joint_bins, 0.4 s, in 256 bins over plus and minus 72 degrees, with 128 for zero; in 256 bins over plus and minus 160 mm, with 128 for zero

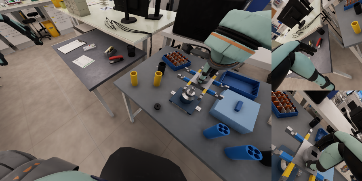R joints 127 62 -94 122 -135 116 -98, 475 -151 180, 0 0 -100, 79 -61 0, 32, tips 14 16 104, 18 62 105, 4 60 105. L joints -26 95 91 120 150 -125 79, 319 388 324, 0 0 -100, -100 0 0, 81, tips 13 10 103, 18 -89 104, 3 -90 105. Torso joints 182. Base. Camera 177 23 440, 56 20 -80, 26 -96 -5

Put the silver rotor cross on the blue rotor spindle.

124 126 127 129 125 126 133 55 128 128 128 128 128 128 128 128 128 128 128 128 128 128 128 128 255 128 128 128 128 128 128 128 128 128 128 128 128 128
